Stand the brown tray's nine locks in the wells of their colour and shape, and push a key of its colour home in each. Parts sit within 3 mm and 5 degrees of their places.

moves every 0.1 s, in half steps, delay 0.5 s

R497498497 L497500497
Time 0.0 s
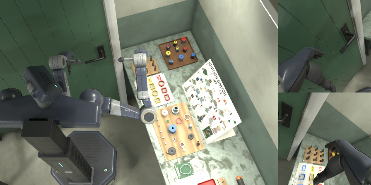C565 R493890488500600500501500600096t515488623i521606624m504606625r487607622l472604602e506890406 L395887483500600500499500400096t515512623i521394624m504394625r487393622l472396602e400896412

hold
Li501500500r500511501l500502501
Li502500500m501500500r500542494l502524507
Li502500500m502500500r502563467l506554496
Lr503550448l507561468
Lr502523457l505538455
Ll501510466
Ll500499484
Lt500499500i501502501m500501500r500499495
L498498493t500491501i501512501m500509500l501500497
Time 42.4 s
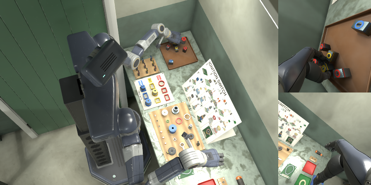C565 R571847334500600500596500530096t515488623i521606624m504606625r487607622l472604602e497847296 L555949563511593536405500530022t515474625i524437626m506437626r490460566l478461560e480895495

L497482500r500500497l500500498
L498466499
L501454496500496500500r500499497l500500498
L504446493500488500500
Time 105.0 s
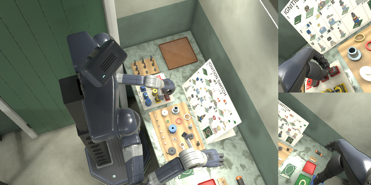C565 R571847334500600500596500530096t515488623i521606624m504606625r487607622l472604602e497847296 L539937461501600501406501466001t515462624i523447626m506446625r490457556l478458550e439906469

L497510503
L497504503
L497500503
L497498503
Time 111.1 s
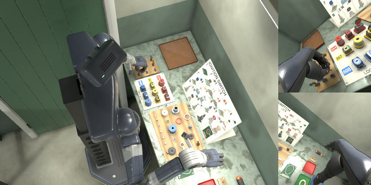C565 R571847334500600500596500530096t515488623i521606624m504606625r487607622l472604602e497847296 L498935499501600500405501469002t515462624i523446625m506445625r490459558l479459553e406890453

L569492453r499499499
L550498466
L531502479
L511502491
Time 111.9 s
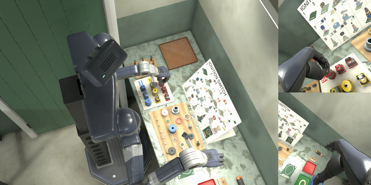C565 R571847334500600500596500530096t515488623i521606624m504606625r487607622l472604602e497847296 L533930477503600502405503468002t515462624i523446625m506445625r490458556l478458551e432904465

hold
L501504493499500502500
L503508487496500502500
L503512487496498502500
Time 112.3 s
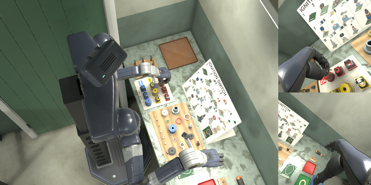C565 R571847334500600500596500530096t515488623i521606624m504606625r487607622l472604602e497847296 L533930477504600502406504467002t515462624i523446625m506445625r490458556l478458551e432904465

L503514490496498502500
L500516494
L498516499
L497514500
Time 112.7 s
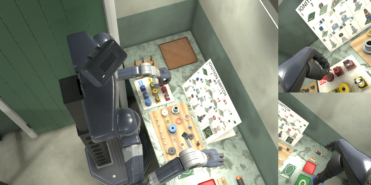C565 R571847334500600500596500530096t515488623i521606624m504606625r487607622l472604602e497847296 L533930475503600501406503467002t515462624i523446625m506445625r489458556l478458551e432904465

L499512502
hold
hold
L496500502
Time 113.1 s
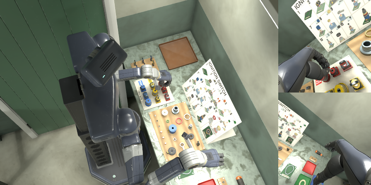C565 R571847334500600500596500530096t515488623i521606624m504606625r487607622l472604602e497847296 L534934473502600499406501466002t515462624i523446625m506445625r489458556l478458551e433904465

hold
L499500502
L499508502
L499516502
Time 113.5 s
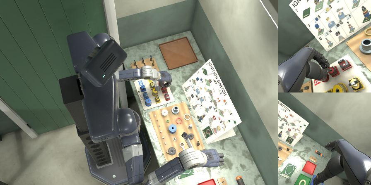C565 R571847334500600500596500530096t515488623i521606624m504606625r487607622l472604602e497847296 L534936473502600499406501466002t515462624i523446625m506445625r489458556l478458551e433904465

L496520502
L496520502
L497516500
L499510502
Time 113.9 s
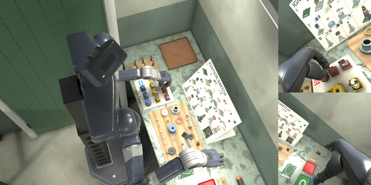C565 R571847334500600500596500530096t515488623i521606624m504606625r487607622l472604602e497847296 L534936473502600499406501466002t515462624i523446625m506445625r489458556l478458551e432904465

L499502502
L496498502
hold
hold
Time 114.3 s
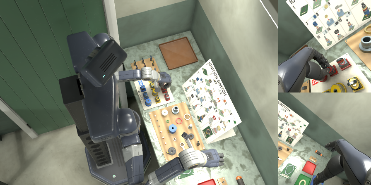C565 R571847334500600500596500530096t515488623i521606624m504606625r487607622l472604602e497847296 L534940473502600499406501466001t515462624i523446625m506445625r489458556l478458551e431904465

hold
L499498502t501493497i499504498m500504498
L499496502t500498499i500501499m500501499
Lt500501500i500499500m500499500
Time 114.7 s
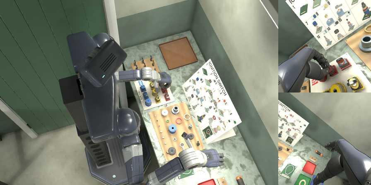C565 R571847334500600500596500530096t515488623i521606624m504606625r487607622l472604602e497847296 L534940473502600499406501466001t515462624i523446625m506445625r489458556l478458551e431904465

Lt500502500i500498500m500498500
L497494500t500503500i500497500m500497500
L497490500t500504500i500496500m500496500
L499482502t500506500i500491500m500492500r500500503l500501502
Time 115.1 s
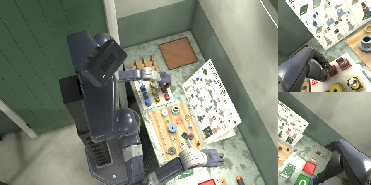C565 R571847334500600500596500530096t515488623i521606624m504606625r487607622l472604602e497847296 L534940473502600499406501466002t515463624i523446625m507446625r489458556l478458551e431904465

L497472503r500501504l501502505
L493470515r500502507l500501504
L487476531r500500504
L478488557r500500503l500500502
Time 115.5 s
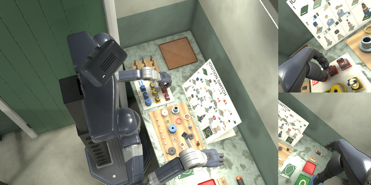C565 R571847334500600500596500530096t515488623i521606624m504606625r487607622l472604602e497847296 L534939473502600499406501466008t515465624i523443625m507443625r489458556l478458551e431904465

L469496579500502500500r500500502
L463504595502502501500r500500502
L460510605r500500502l501500502
L460514608
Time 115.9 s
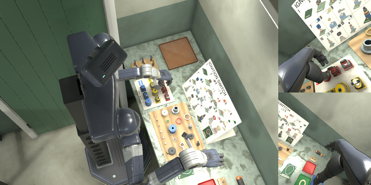C565 R571847334500600500596500530096t515488623i521606624m504606625r487607622l472604602e497847296 L533933477502600499406501466020t515471624i523435625m507436625r490459562l478460556e432904465

L462514607500502500500
L462516599502502501500r500501501l500501501
L466518586502502501500
L475522560
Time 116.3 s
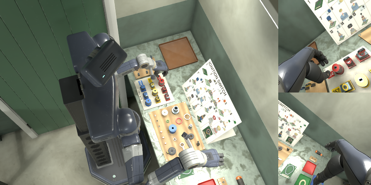C565 R571847334500600500596500530096t515488623i521606624m504606625r487607622l472604602e497847296 L527933493501600499406501467021t515471624i523435625m507435625r490459564l478460557e431904462

L484526534
L491530516502500501500l501500500
L495530506
L499518502
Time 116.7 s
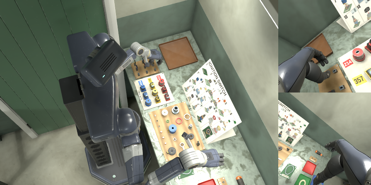C565 R571847334500600500596500530096t515488623i521606624m504606625r487607622l472604602e497847296 L518937518501600499405500468021t515471624i523435625m507435625r490460566l478461559e439905460

L498506499
hold
hold
L499498502500502500500t500497500i500503500m500503500
